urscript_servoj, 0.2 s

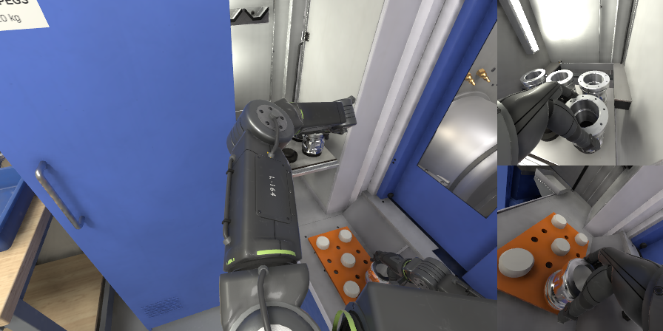R joints 11 30 -43 96 14 -50 28, 466 -133 674, 0 0 -100, 95 32 1, 81, tips 12 -11 103, 18 89 104, 3 89 106, -11 90 102, -24 88 86. L joints 106 15 -120 66 -115 65 -44, 729 129 1027, 47 -25 -85, -46 -89 0, 71, tips 12 4 105, 17 -85 105, 3 -76 106, -10 -78 102, -23 -79 90. Torso joints 711. Base. Camera 5 220 1478, 75 14 -64, 17 -99 -2
servoj([0.1970, 0.5283, -0.7440, 1.6732, 0.2357, -0.8666, 0.4827]) # right
rq_move(0) # right
set_thumb([0.012, -0.011, 0.103]) # right
set_index([0.018, 0.089, 0.104]) # right
set_middle([0.003, 0.089, 0.106]) # right
set_ring([-0.011, 0.090, 0.102]) # right
set_little([-0.024, 0.088, 0.086]) # right
servoj([1.8515, 0.2653, -2.0985, 1.1583, -2.0013, 1.1324, -0.7730]) # left
rq_move(29) # left
set_thumb([0.012, 0.004, 0.105]) # left
set_index([0.017, -0.085, 0.105]) # left
set_middle([0.003, -0.076, 0.106]) # left
set_ring([-0.010, -0.078, 0.102]) # left
set_little([-0.023, -0.079, 0.090]) # left
set_torso([0.711])
set_base([0.000, 0.000, 0.0000])

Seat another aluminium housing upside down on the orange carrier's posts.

servoj([0.1976, 0.5436, -0.7367, 1.7137, 0.2524, -0.8945, 0.4845]) # right
set_thumb([0.012, -0.011, 0.102]) # right
set_index([0.017, 0.090, 0.103]) # right
servoj([1.8509, 0.2610, -2.0962, 1.1498, -1.9955, 1.1352, -0.7780]) # left
rq_move(78) # left
set_thumb([0.017, -0.042, 0.102]) # left
set_index([0.016, -0.055, 0.107]) # left
set_middle([0.004, -0.062, 0.103]) # left
set_base([0.000, 0.000, -0.0003])
